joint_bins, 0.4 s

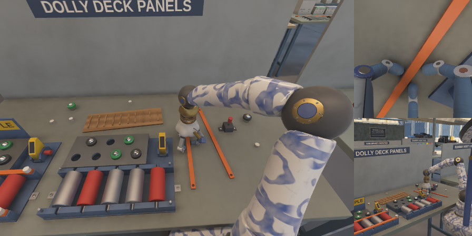R joints 42 32 70 111 -34 62 -48, 457 86 850, -1 0 -100, -1 100 0, 38, tips 0 -27 133, 23 13 133, -23 13 133. Torso joints 389. Base. Camera 23 147 1418, 73 -3 -69, -5 -100 0

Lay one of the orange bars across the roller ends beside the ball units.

128 128 127 128 128 127 128 37 128 130 127 123 126 127 132 126 127 128 128 128 128
